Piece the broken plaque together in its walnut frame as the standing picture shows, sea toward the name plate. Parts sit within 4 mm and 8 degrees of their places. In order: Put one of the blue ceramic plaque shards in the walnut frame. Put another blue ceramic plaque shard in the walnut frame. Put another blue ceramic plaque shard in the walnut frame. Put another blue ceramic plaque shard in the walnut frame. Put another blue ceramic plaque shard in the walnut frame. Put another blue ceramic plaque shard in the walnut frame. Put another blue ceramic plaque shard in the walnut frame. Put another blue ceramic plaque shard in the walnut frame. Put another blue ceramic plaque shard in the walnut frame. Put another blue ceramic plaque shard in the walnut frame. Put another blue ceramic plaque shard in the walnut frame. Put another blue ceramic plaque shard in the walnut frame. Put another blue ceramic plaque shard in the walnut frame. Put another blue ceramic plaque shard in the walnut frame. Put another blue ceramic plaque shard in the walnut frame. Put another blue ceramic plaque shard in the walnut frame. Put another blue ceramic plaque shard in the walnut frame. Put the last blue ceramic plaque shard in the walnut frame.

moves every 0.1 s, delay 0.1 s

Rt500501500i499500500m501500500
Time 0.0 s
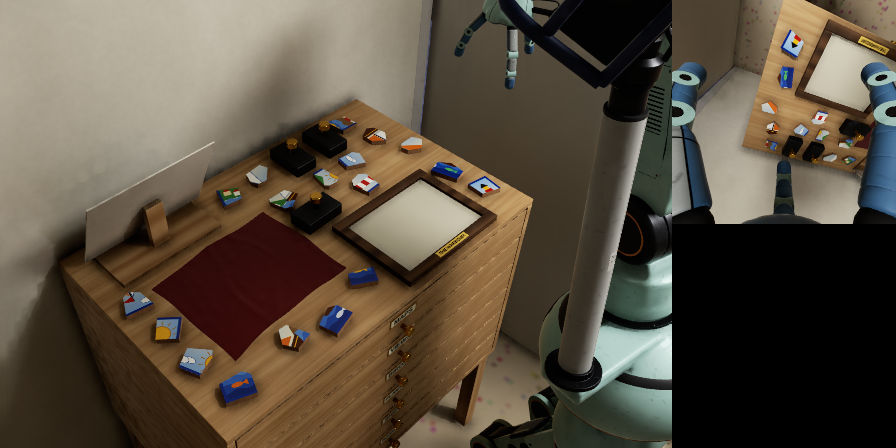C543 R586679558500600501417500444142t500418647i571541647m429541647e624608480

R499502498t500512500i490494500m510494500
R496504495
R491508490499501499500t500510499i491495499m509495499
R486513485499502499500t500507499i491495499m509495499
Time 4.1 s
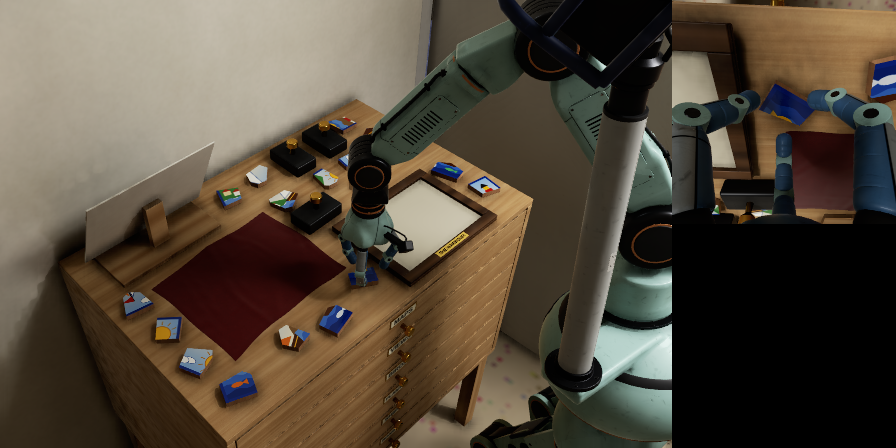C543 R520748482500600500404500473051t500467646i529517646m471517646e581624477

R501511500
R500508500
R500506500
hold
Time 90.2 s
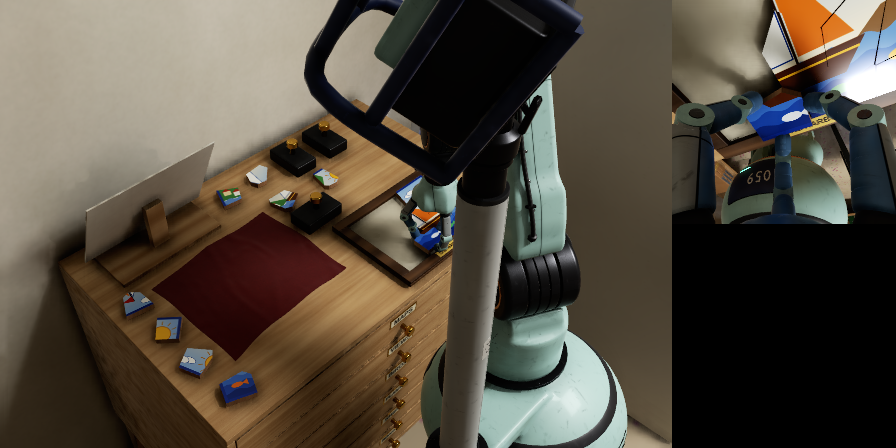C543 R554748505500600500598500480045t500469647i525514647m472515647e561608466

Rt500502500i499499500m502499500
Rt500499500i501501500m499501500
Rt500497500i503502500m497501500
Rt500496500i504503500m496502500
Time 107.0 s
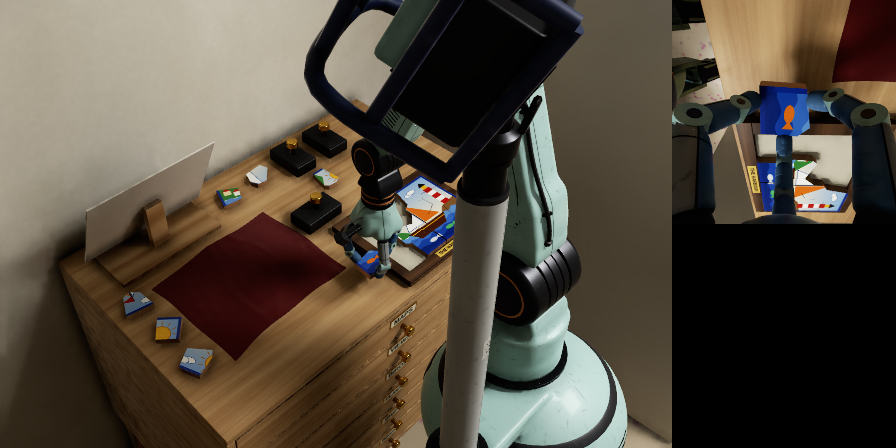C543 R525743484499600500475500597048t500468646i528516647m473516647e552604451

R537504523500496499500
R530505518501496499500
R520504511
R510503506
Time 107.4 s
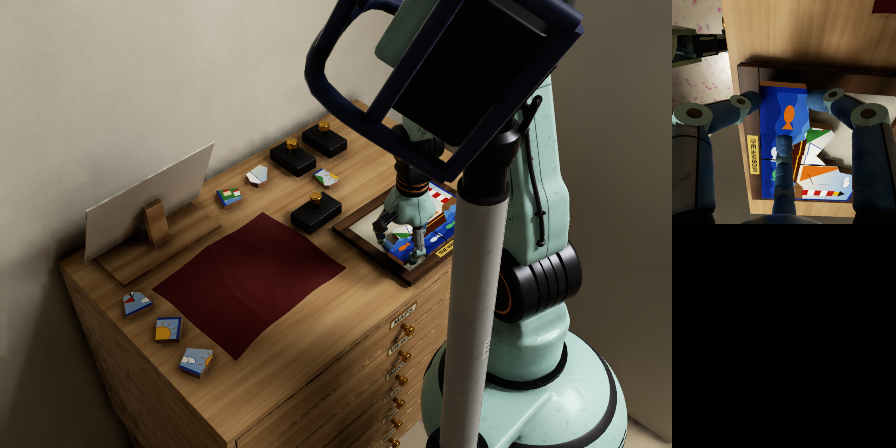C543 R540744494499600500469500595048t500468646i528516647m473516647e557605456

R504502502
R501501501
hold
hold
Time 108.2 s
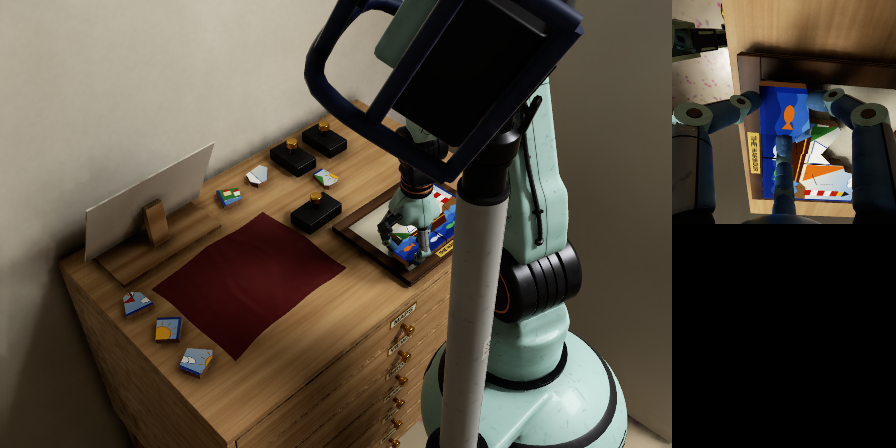C543 R542746494500600500469500595048t500468646i528516647m473516647e557606459

R502504502
R504502503
hold
Rt500504499i494496498m503497499
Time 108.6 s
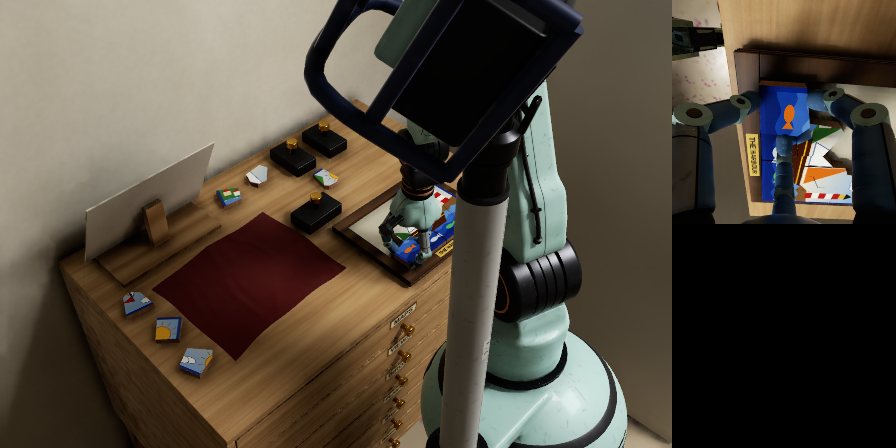C543 R543748495500600500469500595048t500468646i528515647m474516646e556606461

Rt500501500i498499500m501499500
Rt500499500i501501500m499501500
R500500500t500497500i502502500m497502500
Rt500496499i503502499m496502500
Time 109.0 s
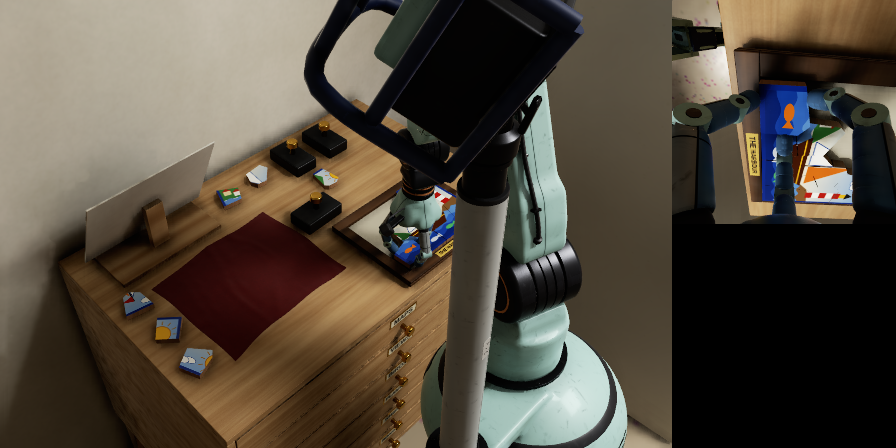C543 R543748495500600500469500595050t500466647i530516647m474516646e556606461

Rt500498500
Ri502501500
Rm498501500
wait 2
R500493500
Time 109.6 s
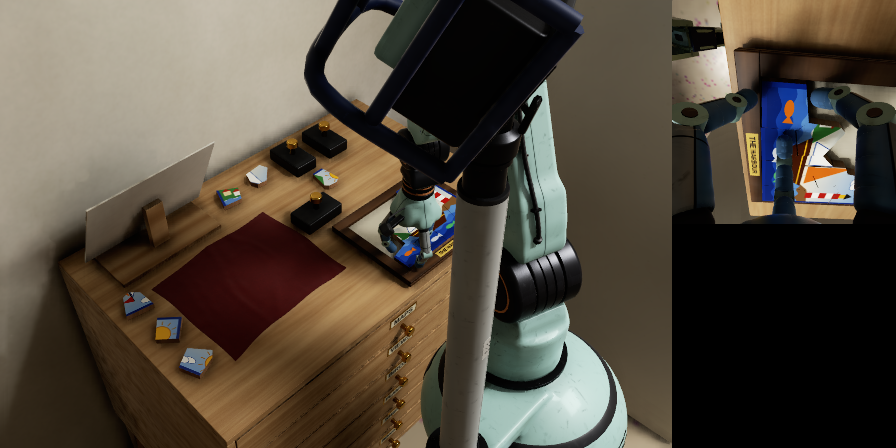C543 R543748495500600500469500595057t500464647i532518647m469518646e556606461

R499485501
R496476503500501500500m499500500
R491471507500502500500
R482473514500504500500
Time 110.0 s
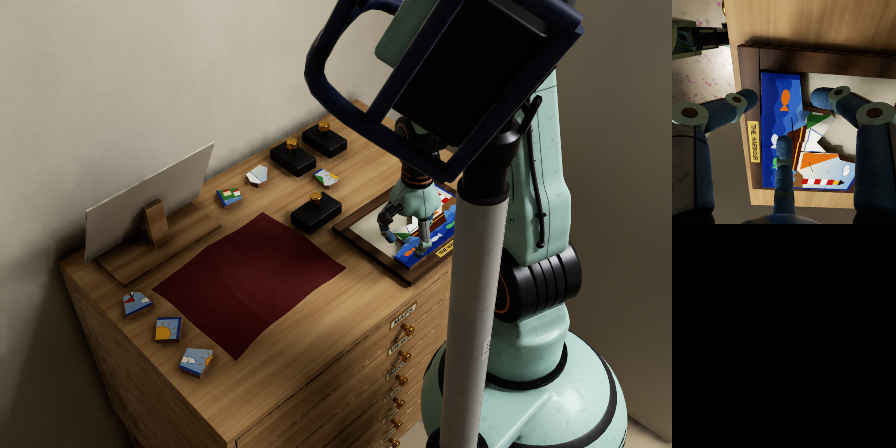C543 R541740496500600500470500595057t500464647i532518647m469518646e559604455

R473478521499506500500i499500500
R466488527499507500500
R463497529500508500500
R463501529500508500500
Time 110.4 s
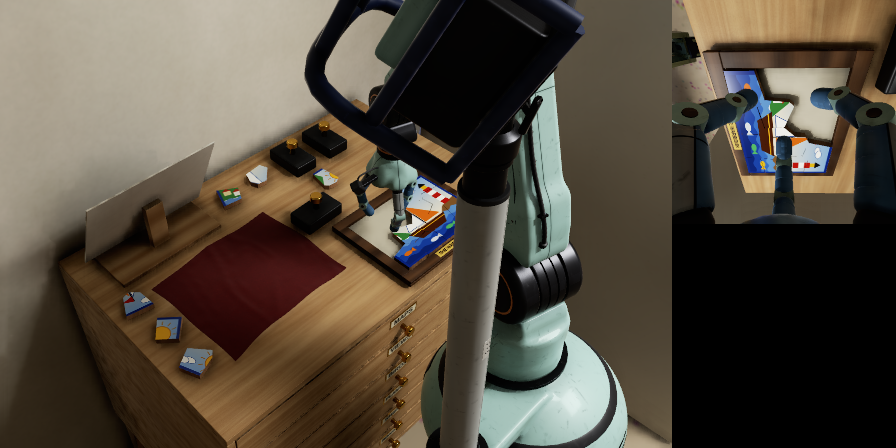C543 R529732506500600500479500598057t500464647i532518647m468518646e557604454

R462500529500508500500
R462500530501508500500
R462501530501508501500
R463501529500507501500t500499500
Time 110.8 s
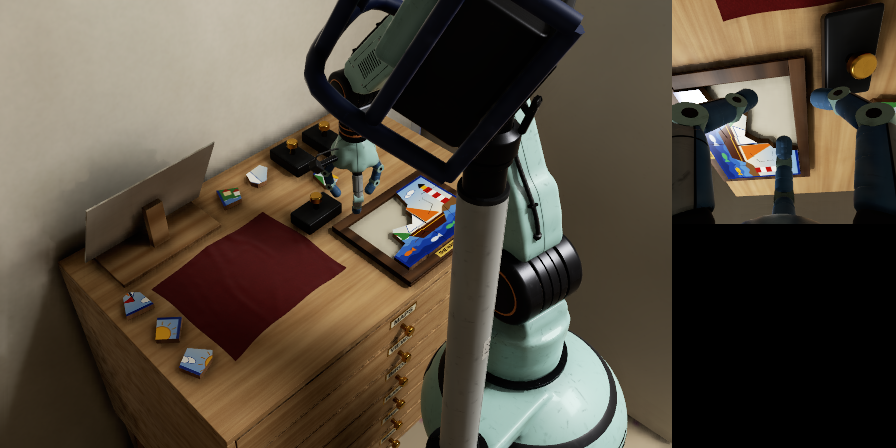C543 R513732519501600500491500600057t500464647i532518647m468518646e548610464

R463500529500508501500
R463500529501508500500
R462501530501508500500
R463501529501508501500
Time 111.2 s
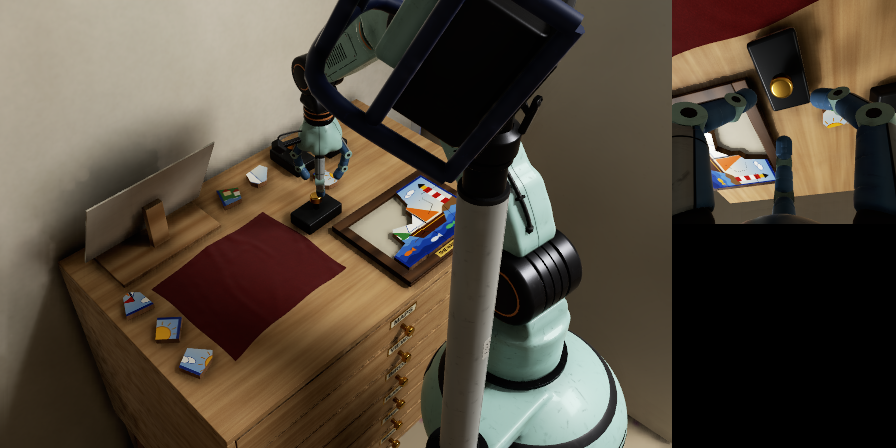C543 R496732532501600499503500600057t500463647i532518647m468518646e539619473

R462501529501508501500
R463505529501507501500
R462510530500507501500
R463516529500508500500
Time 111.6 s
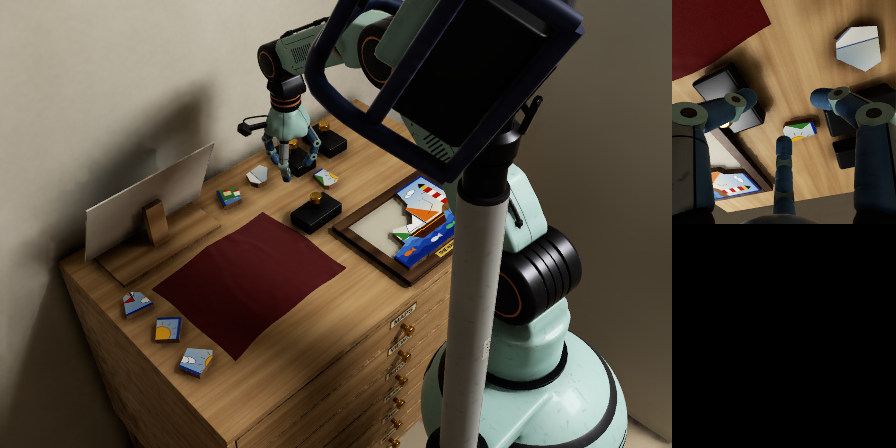C543 R480733545500600500515500599058t500463647i532518647m468518646e529632482

R463521529501508500500
R468523525501507501500
R474522520501505501500
R483517513501503501500
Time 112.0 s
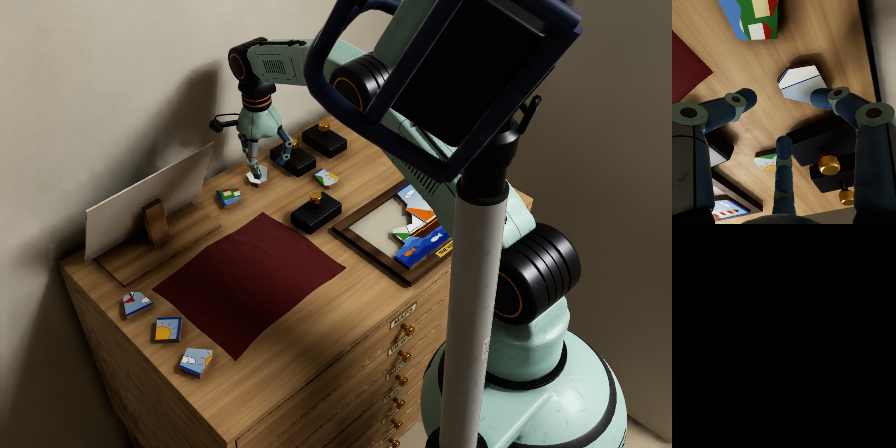C543 R465742556501600499526501597057t500463647i532518647m468518646e519654492

R491512507501502501500
R497505503
hold
hold
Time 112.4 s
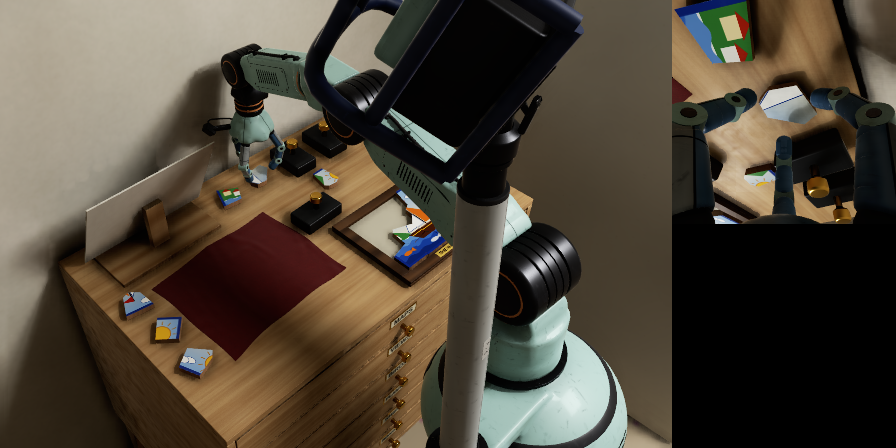C543 R461746559500600500528500596057t500463647i532518647m468518646e516665495

R500500500
hold
R500502500
R500506500
R500510500
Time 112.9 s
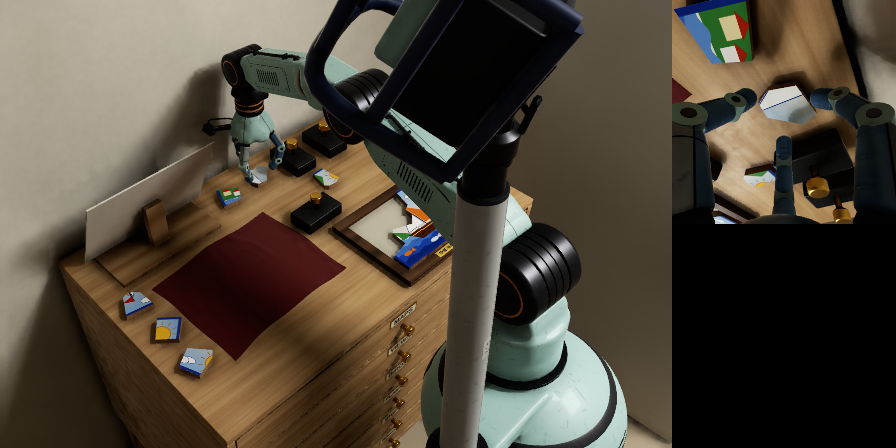C543 R461746559500600500528500596057t500463647i532518647m468518646e516665495

R499512500
R500511500
R500508500
R500504500
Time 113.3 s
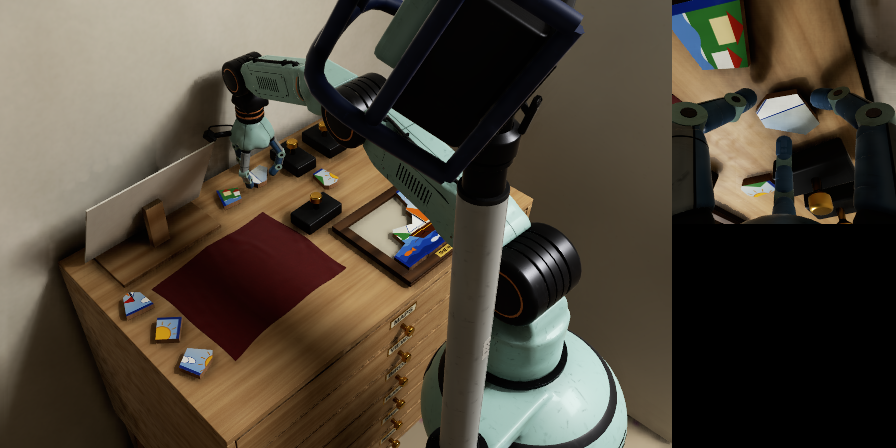C543 R461751559500600500528500596057t500463647i532518647m468518646e516667495

hold
hold
Rt500506500i494497500m505497500
Rt500512500i489494500m510494500
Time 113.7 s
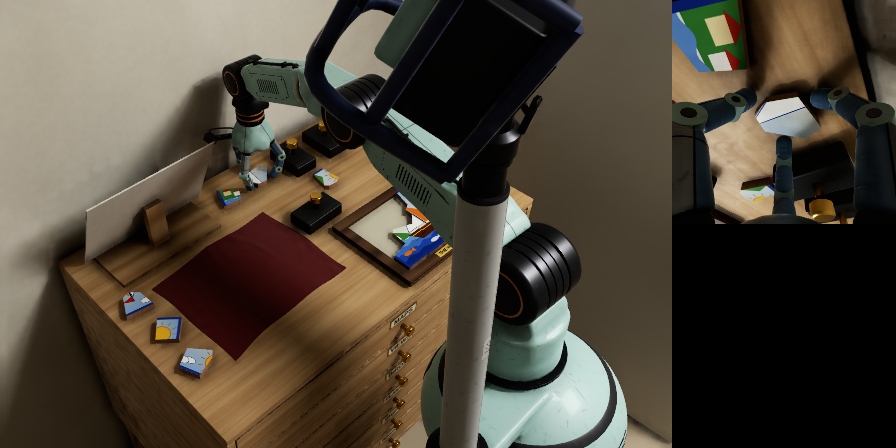C543 R461752559500600500528500596057t500463647i532518647m468518646e516668495

Rt500512500i489494500m510494500
Rt500512500i489494500m510494500
Rt500503499i496498498m503498499
Rt500505497i492495495m508495496
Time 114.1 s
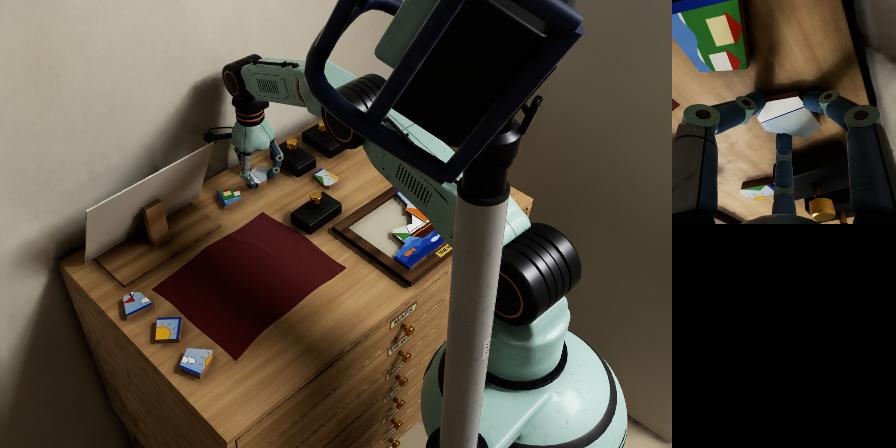C543 R461752559500600500528500596043t500472648i525515649m474515648e516668495

hold
hold
Ri493496498m507496498
hold
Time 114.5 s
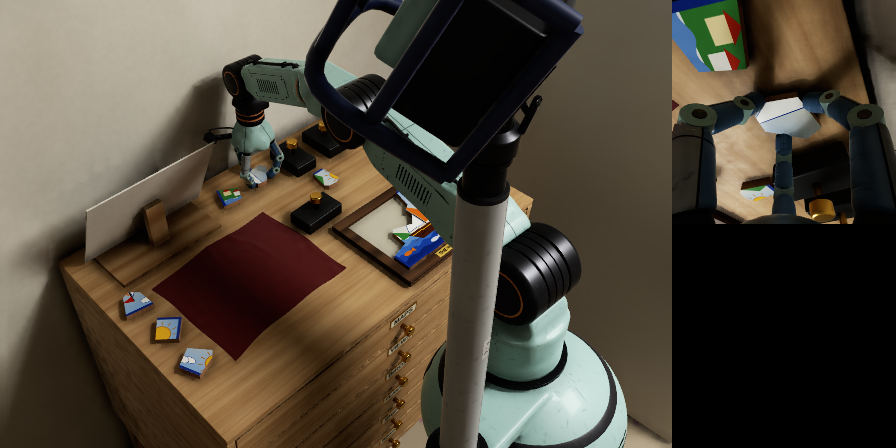C543 R461752559500600500528500596043t500471647i525514646m474515647e516668495

hold
R500493500
R501484500500499500500
R506475500500495500500
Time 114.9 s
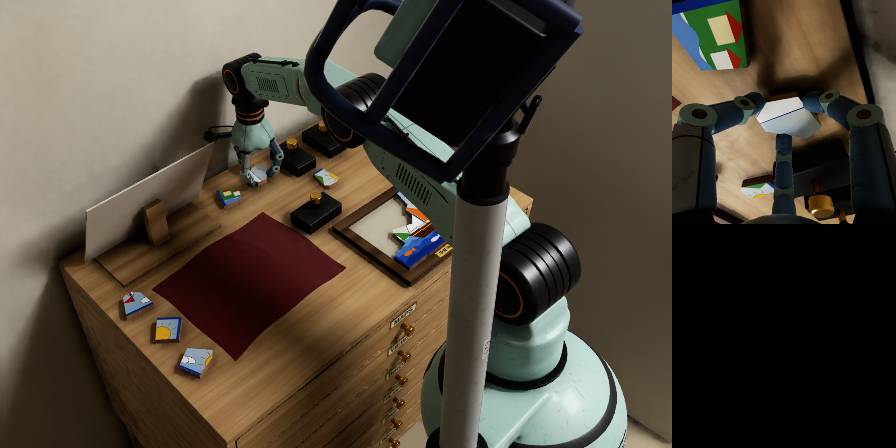C543 R461750559500600500528500596043t500471647i525514647m474515647e516667495

R513471498500489500500
R524473496500479500500
R535481494499470500500
R544489492499462500500
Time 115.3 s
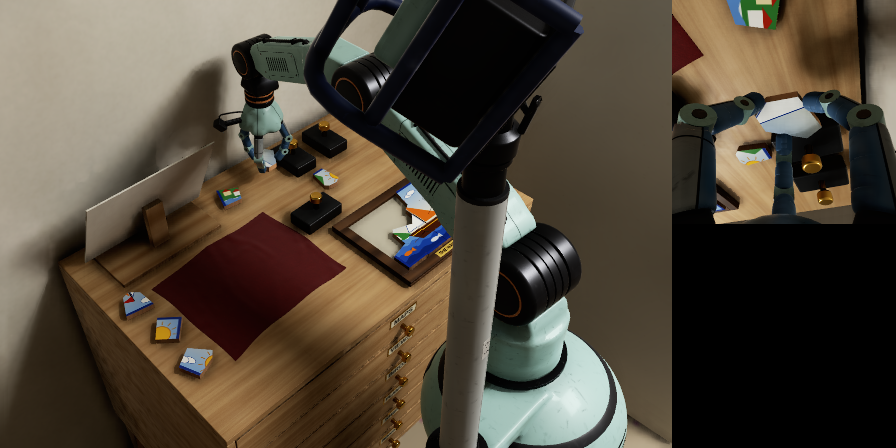C543 R469739558499600500504500600043t500471647i525514647m474515647e520655493

R548496489500458499500
R550498486500455499500
R549499484499455500500i492497497m507496497
R547499482499456500500
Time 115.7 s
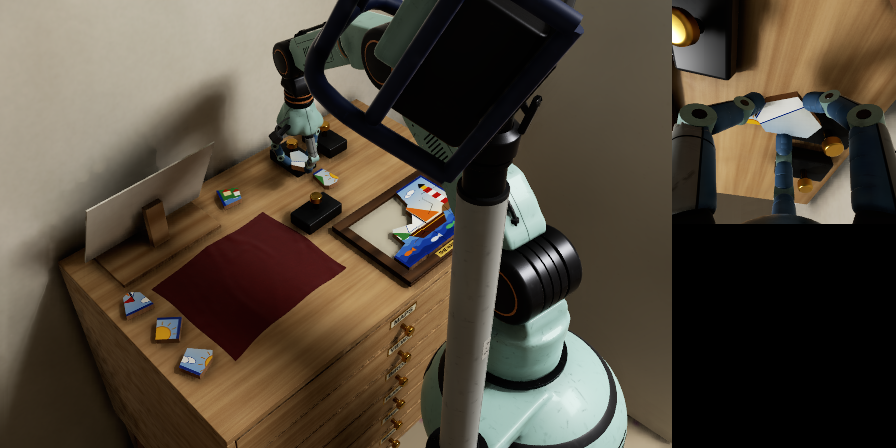C543 R490737553500600501444499583043t500471647i525514647m474515647e531637489

R547500480499456499500
R546499478500456499500
R545499476500455500500
R543499473499455500500
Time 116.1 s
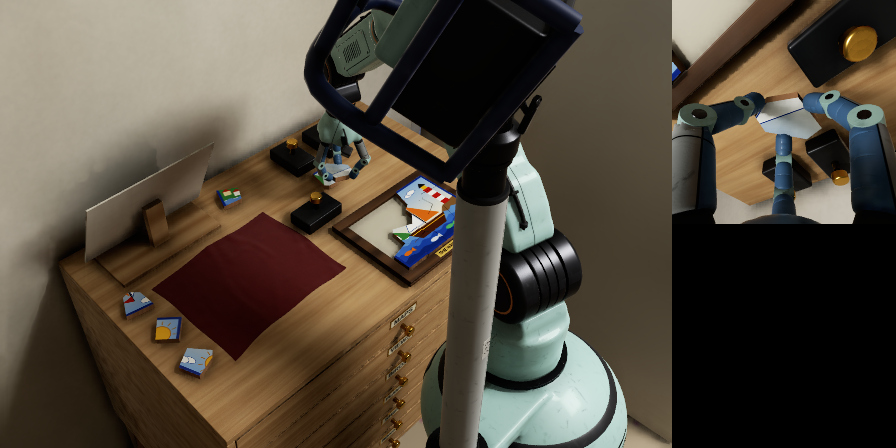C543 R510737543499600501404499529043t500471647i525515647m474515646e542624482

R542500472499456499500
R542503471500456499500
R539507470500456500500
R533512471499461500500
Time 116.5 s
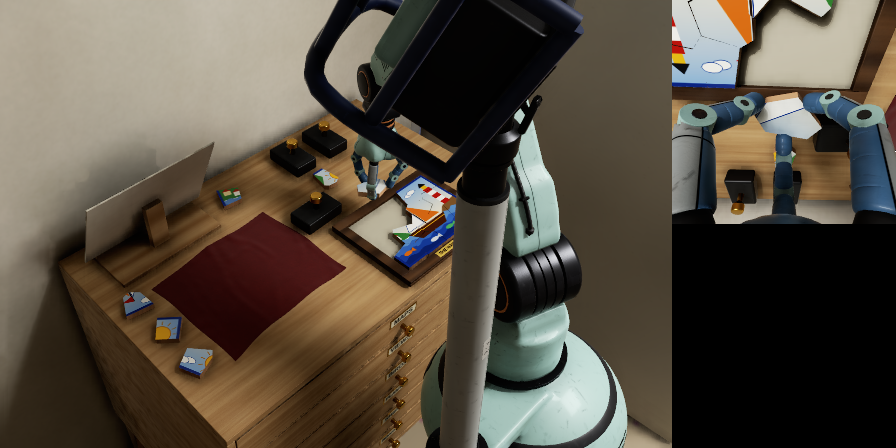C543 R529738531499600501407500464043t500471647i525515647m474515646e551615475

R526514476499469499500
R517513485500480499500
R509510492500489499500
hold
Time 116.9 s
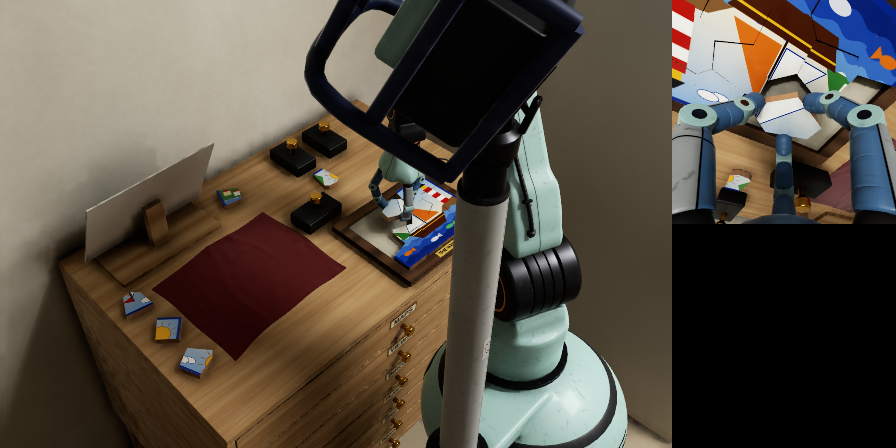C543 R539744522500600500428500431043t500471647i525515647m474515646e555612472

R500501499
hold
R500500500
hold
R501502500500499500500
R502505500
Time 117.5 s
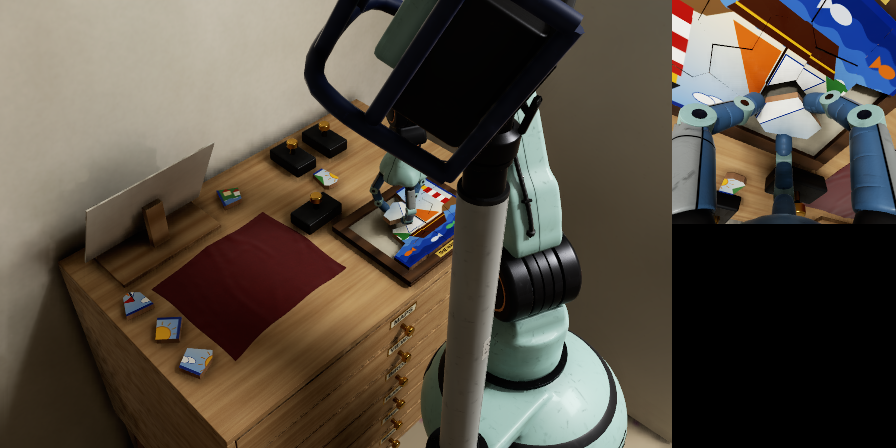C543 R539745522500600500429500429043t500471647i525515647m474515646e555613472

R501507500
R501507500
R503503499
R505501499
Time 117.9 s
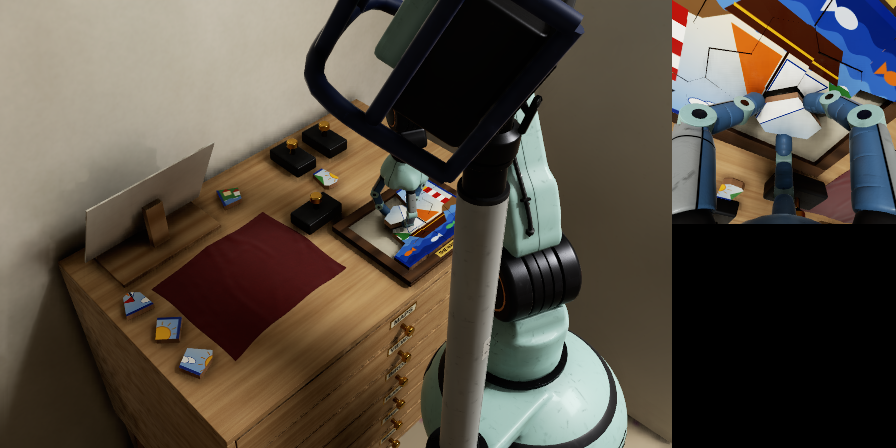C543 R540747522500600500430500429043t500471647i525515647m474515646e554614474

Ri494496498
R500500500t500504499i495497499m506497499
Rt500501500i498499500m502499500
Rt500499500i501501500m499500500
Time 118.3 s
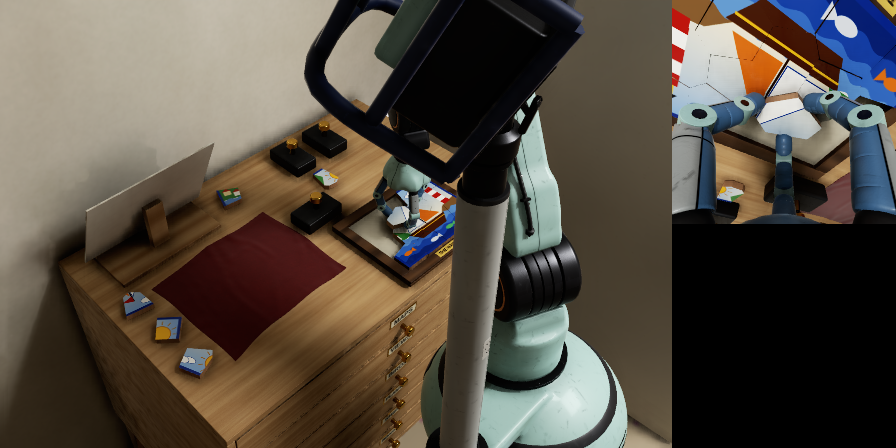C543 R541748521500600500430500429043t500471647i525515647m473515646e555614474

Rt500497500i503502500m497501500
Rt500496500i503502500m497502500
hold
Ri502501500m500500499
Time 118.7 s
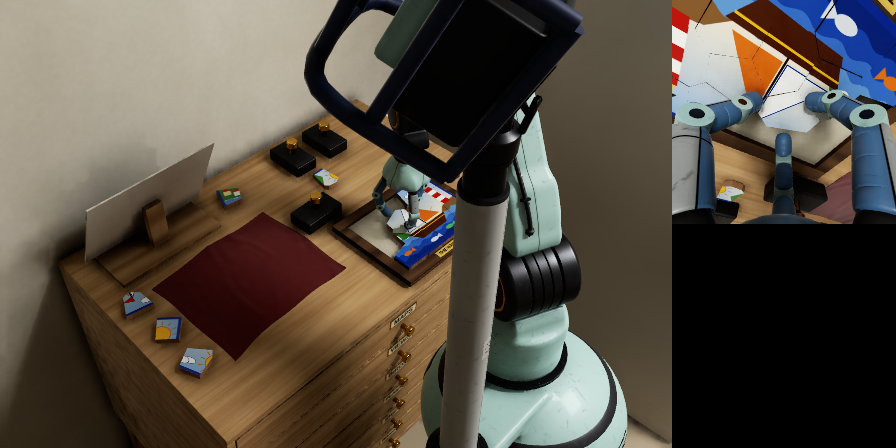C543 R541748521500600500430500429048t500468647i527516647m471516647e555614474

Ri502501500
Ri502501500
Rt500499500i501501500
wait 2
R500493500t500486499i511506500m490506500
R499485500t500471498i525514499m479512500
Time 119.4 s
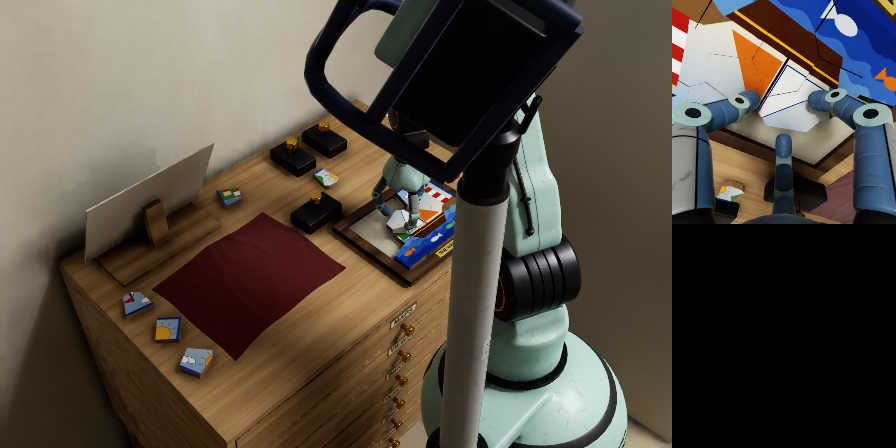C543 R541747521500600500430500429052t500466647i529517647m471516646e555614474

R495476501500499500500t500466499i530517499m471517500
R490471503500497500500t500477500i523513499m476514500
R479472507500495500500i512507500
R469478509499494500500
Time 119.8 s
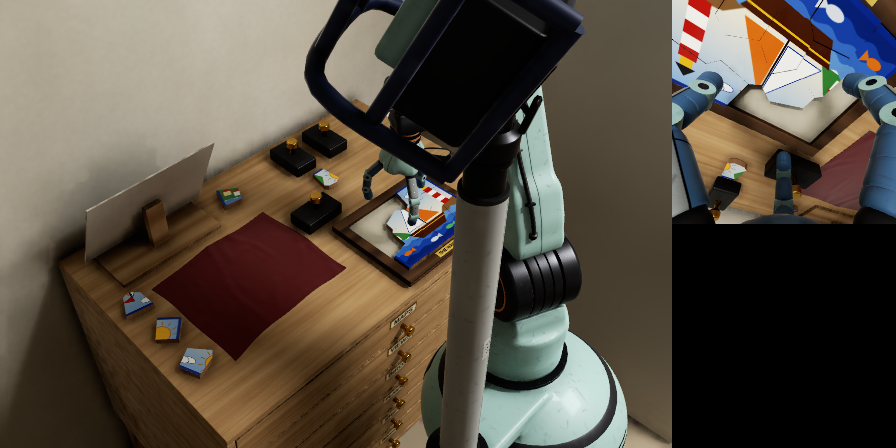C543 R537736522500600501432501427120t500431646i559534646m442533647e556610468

R463489511499493500500
R459497513500492500500
R457500513500491501500
R457500512500491501500
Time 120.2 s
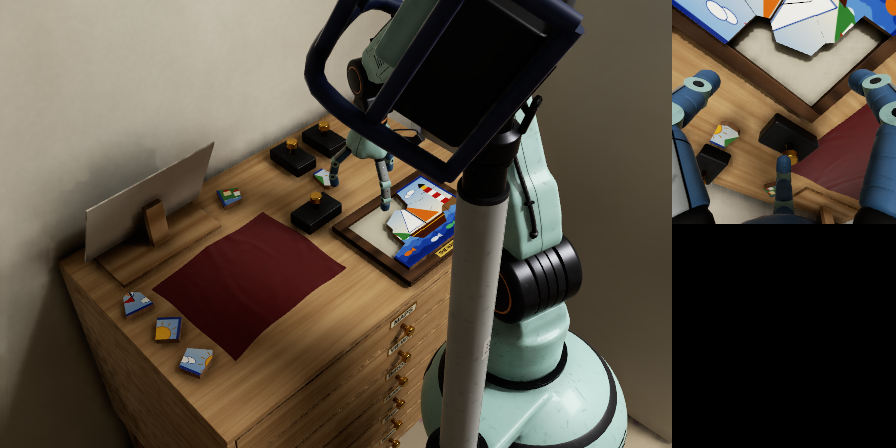C543 R520732527501600500441501419125t500430646i561536647m439535646e551612469

R458501512500491501500
R458501513500491501500
R457500513500492501500
R456500513500492500500
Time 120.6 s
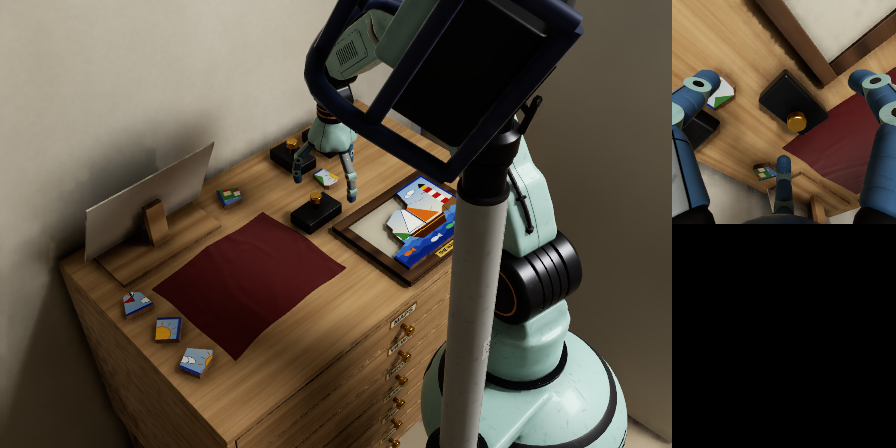C543 R502732533500600500453500412125t500430646i561536647m439535646e542618474

R457501513500491500500
R457503513501491501500
R457508513501491501500
R457513512500491501500
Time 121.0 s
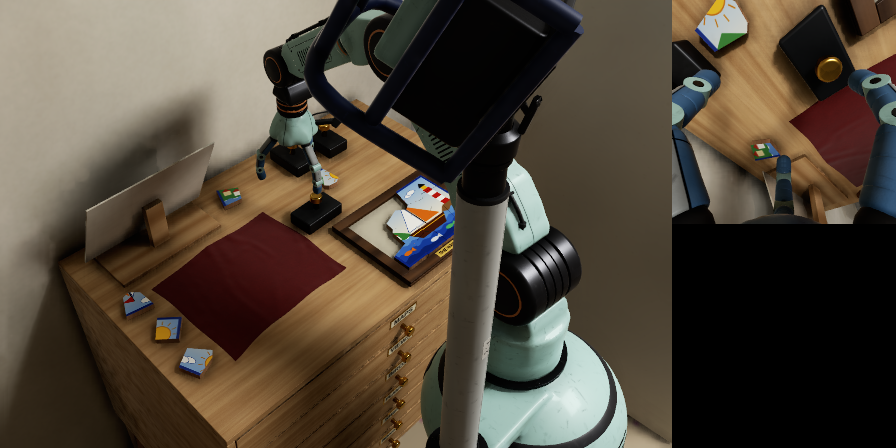C543 R482733539501600500465500406125t500430646i561536647m439535646e532627479

R457518513500491501500
R458522513500492501500
R463523511501493501500
R470522508501494501500
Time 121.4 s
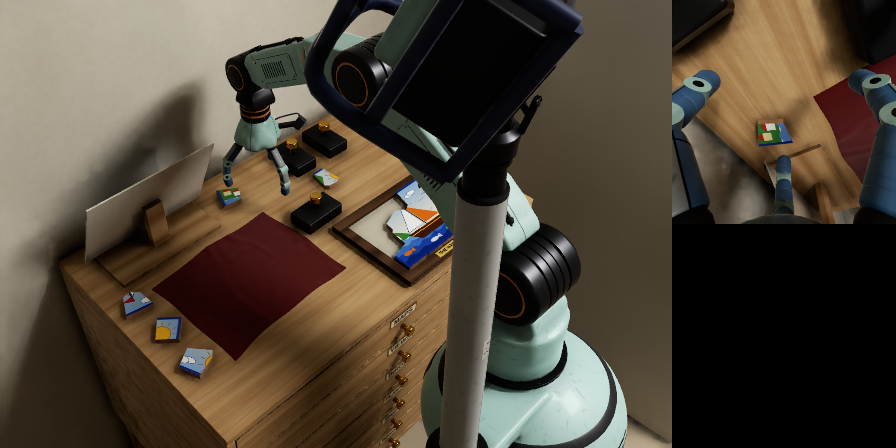C543 R464741544501600499477499403125t500430646i561536647m439535646e520643485

R481517505500496501500
R491511503500498501500
R497505502
hold
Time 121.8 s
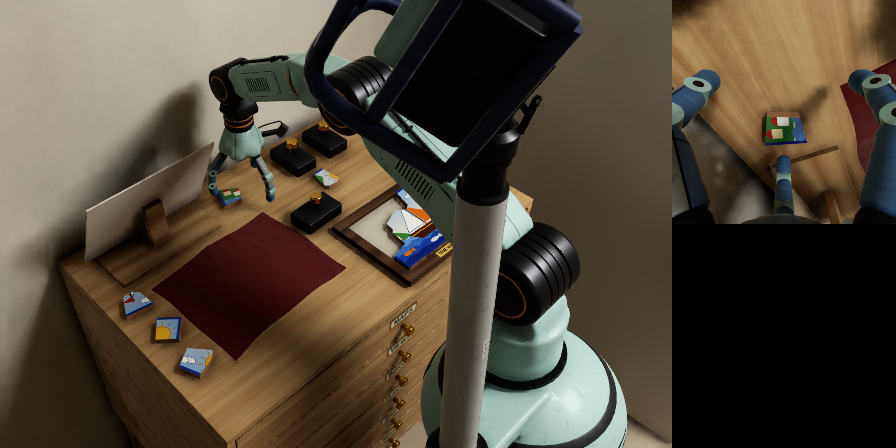C543 R457747546500600499482499402125t500430646i561536647m439535646e514655488

hold
hold
R500502500
R501504499
R501505499
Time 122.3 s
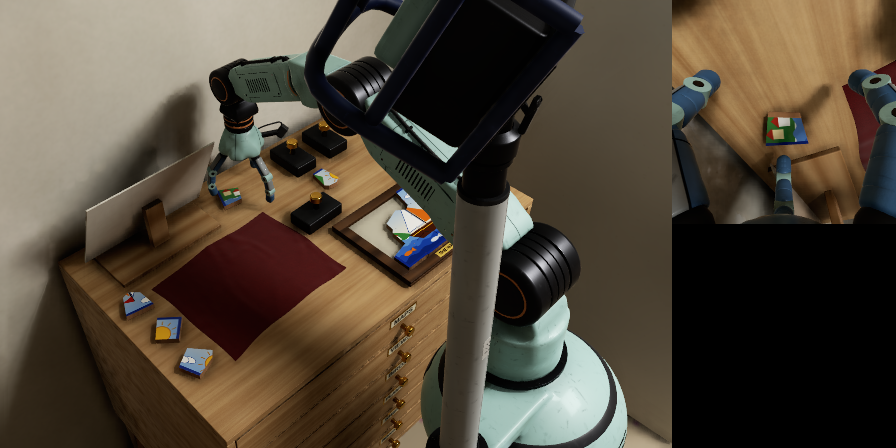C543 R457747546500600500482500402125t500430646i561536647m439535646e514656488

R501505500
R500507500
R500507500
R500505500
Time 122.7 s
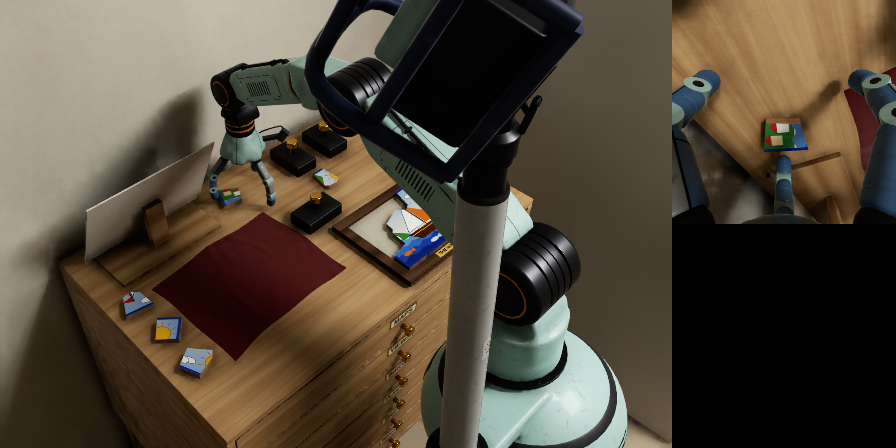C543 R457750546500600500482500402125t500430646i561536647m439535646e514656488

R502502500
R505500501
R507500503
R508500503
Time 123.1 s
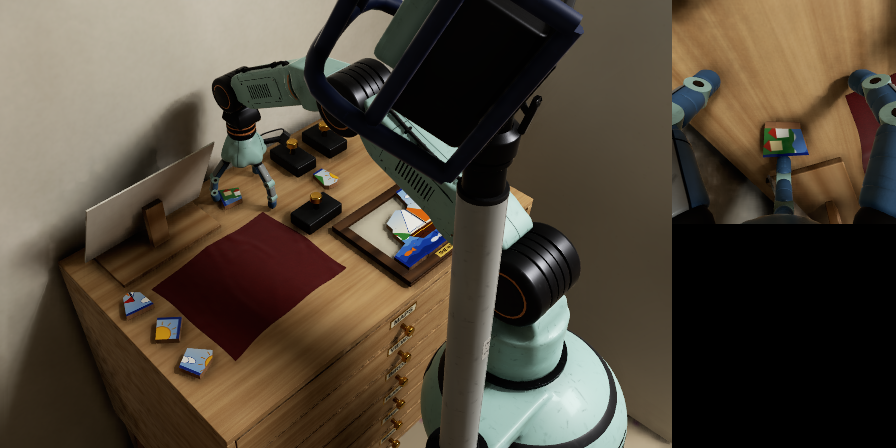C543 R458751546500600500482500402125t500430646i561536647m439535646e514656489

R509500503
R510500503
R510500504
R509500504
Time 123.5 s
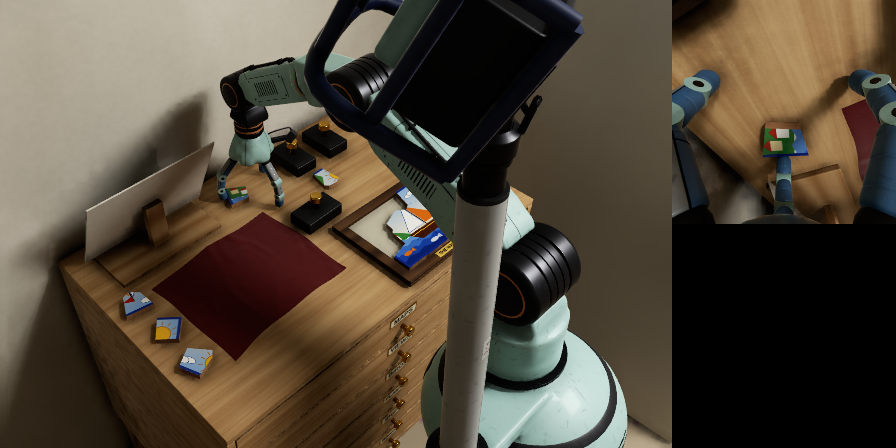C543 R462751547500600500482500402126t500430646i561536647m438535646e516654489

R508499503
R504494501
R500491499
R499493499
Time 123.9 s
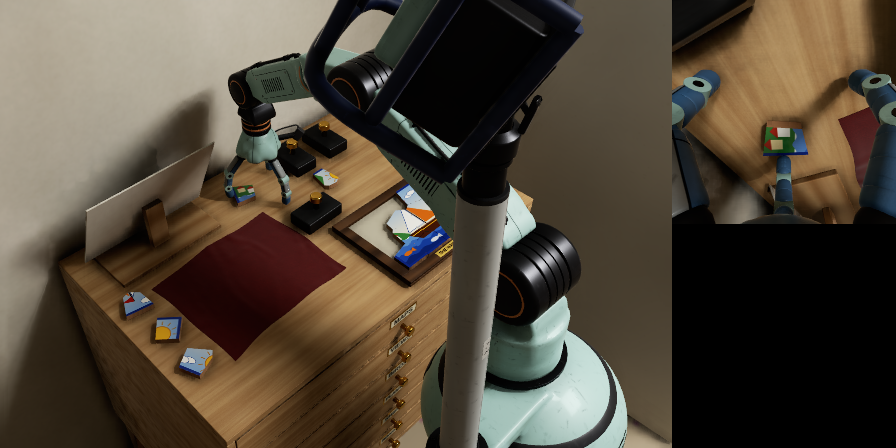C543 R465750549500600500482500402126t500430646i561536647m438535646e518652490

hold
hold
hold
Rt500516500i490494500m511494500
R499499500
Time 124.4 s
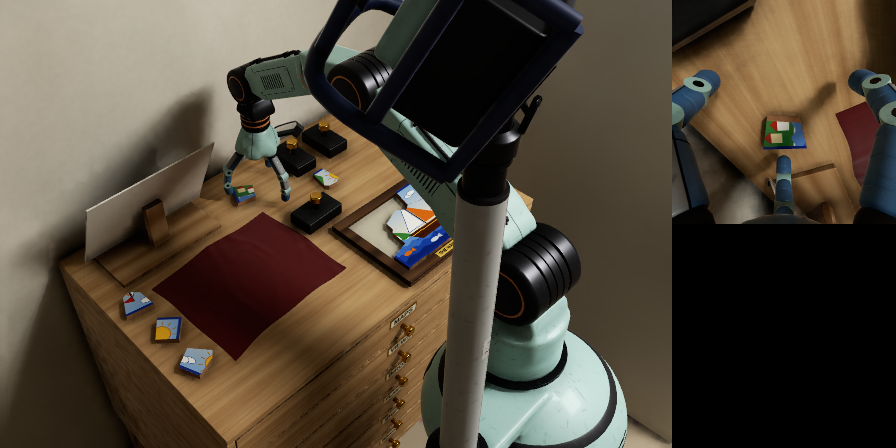C543 R465749548500600500482500402126t500430646i561536647m438535646e518652489

R497498499i491494500m511494500
R496497498t500503500i490494500m511494500
R495497498500501500500i490494500m511494500
R495498499t500502500i490494500m511494500
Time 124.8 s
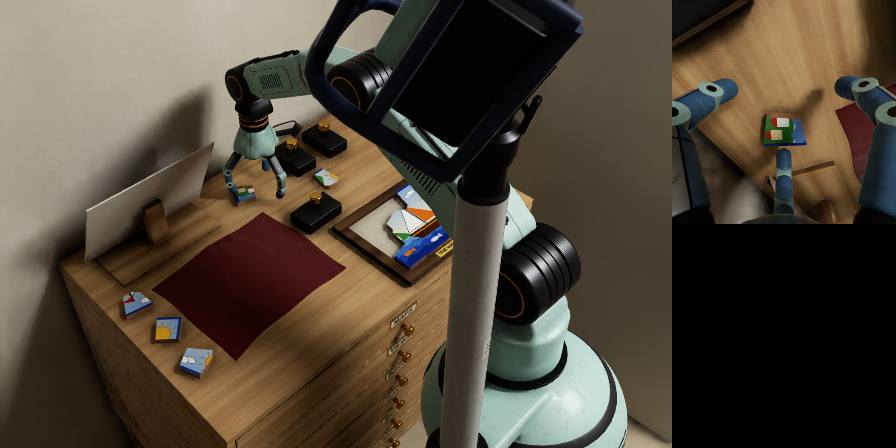C543 R464748548500600500482500402096t500445646i550529647m451528646e518652489

R495499499t500505500i490494500m511494500
R495500498t500508500i490494500m509495500
R495500498500501500500t500509500i496498500m504497500
R495500498t500512500i495497500m503498500
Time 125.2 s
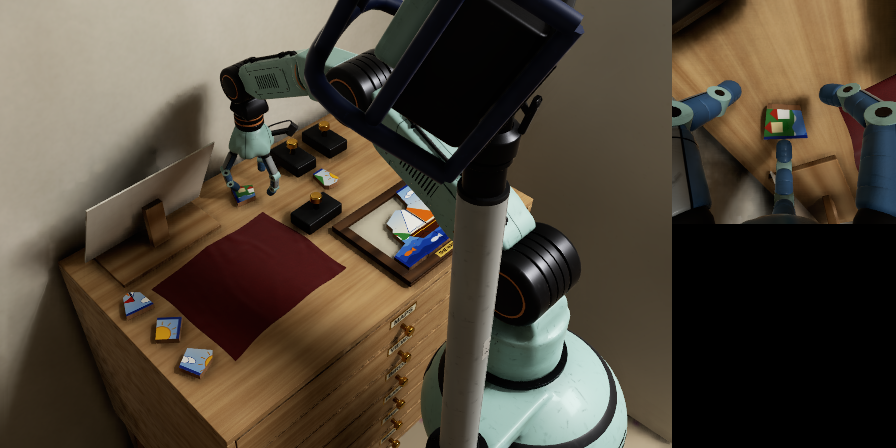C543 R462747547500600500481500402074t500450647i537521647m464521646e517653489

R495500498t500501500i496498499m503498500
R495501498500501500500t500504499i490495498m509495498
R495500498t500502500i499499500m501500500
R494500498t500506499i496498499m503498499
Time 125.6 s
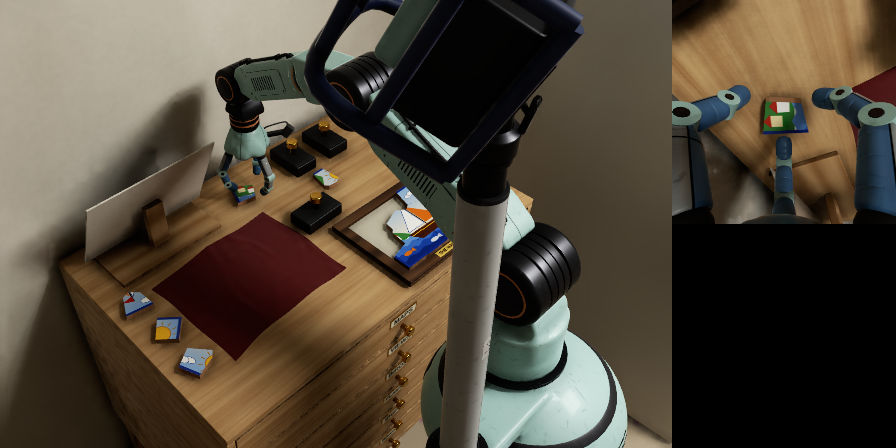C543 R459747547500600500480500402061t500457646i531518646m469518646e515654488

R494500498t500504500i503502501m496502501
R495501499500501500500
R496501499
R497502499i502501500
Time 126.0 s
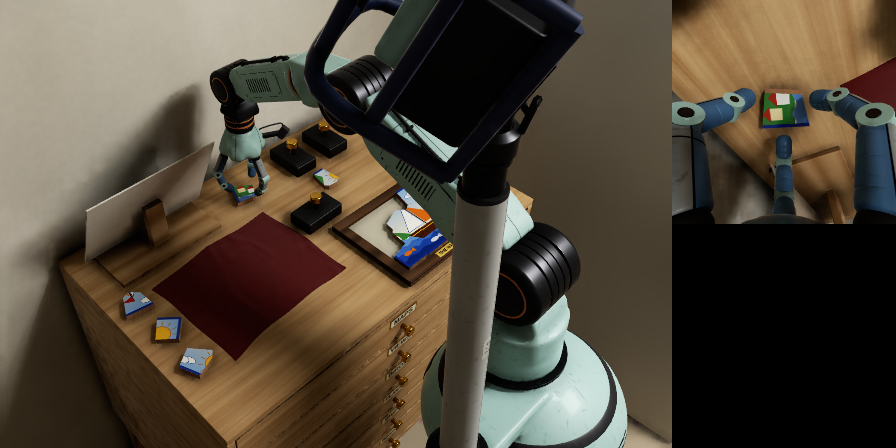C543 R457747546500600500479500402057t500462646i531518646m469518646e514655488

R498502499
hold
R499504500
R500507500
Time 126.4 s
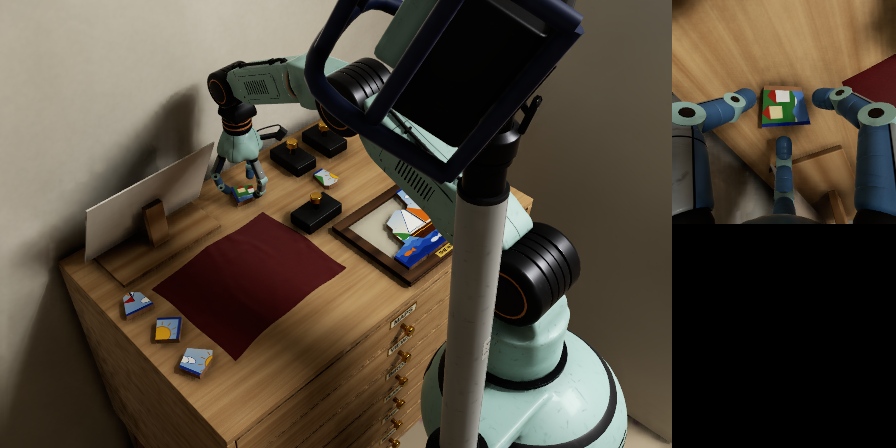C543 R456748545500600500479500402059t500463646i533519647m468519647e514656488

R500508500
R500507500
R500506500
R500504500
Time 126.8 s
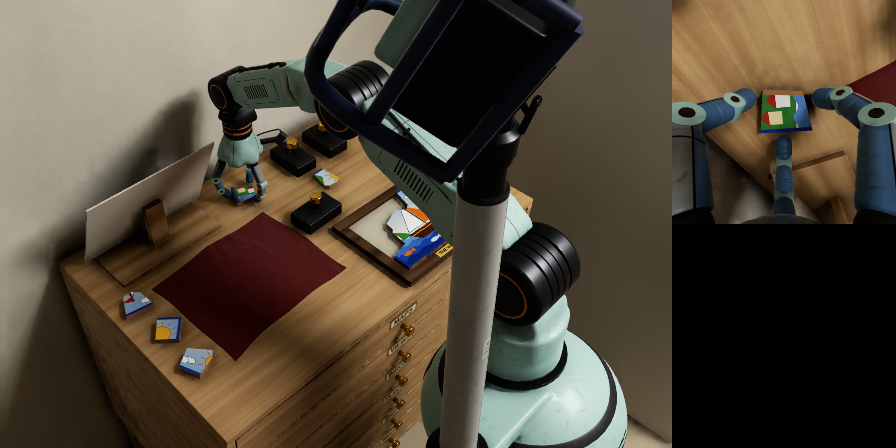C543 R456751545500600500479500402059t500463646i533519647m468519647e513658488

R500502500
hold
Rt500505500i495497500m505497500
Rt500511500i490494500m510494500
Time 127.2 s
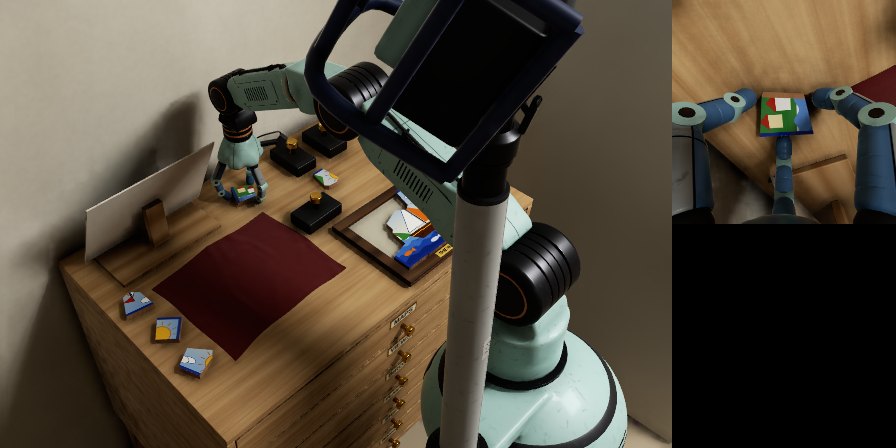C543 R456752545500600500479500402059t500463646i533519647m468519647e513658488

Rt500511500i490494500m510494500
Rt500511500i490494500m511494500
Rt500501499i497498498m503498498
Rt500504497i493495496m507496496
